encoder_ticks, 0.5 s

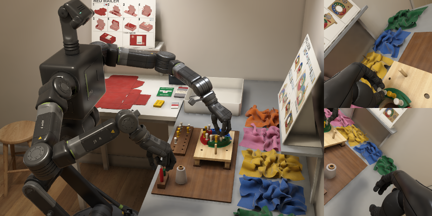R joints 34 67 -22 114 64 -75 22, 456 -351 210, 0 0 -100, 98 18 0, 30, tips 15 24 124, 23 69 126, 6 69 125, -10 40 66, -21 39 59. L joints 77 21 -84 70 60 -51 26, 628 51 125, 4 1 -100, -88 47 -3, 3, tips 15 -37 124, 24 -54 126, 7 -57 126, -10 -43 56, -22 -42 51. Torso joints 332. Base. Camera 767 -1459 1039, -23 86 -46, 97 23 -5
2436,2815,1795,3349,2771,1199,2296,30,15,24,124,23,69,126,6,69,125,-10,40,66,-21,39,59,2929,2292,1091,2844,2734,1464,2349,3,15,-37,124,24,-54,126,7,-57,126,-10,-43,56,-22,-42,51,332,0,0,2048

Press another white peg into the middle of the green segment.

2437,2814,1794,3349,2771,1198,2296,29,15,24,124,23,69,126,6,69,125,-10,40,66,-22,39,59,2921,2290,1090,2837,2729,1471,2349,0,15,-50,120,23,-50,124,6,-49,122,-10,-43,56,-22,-42,50,332,0,0,2048
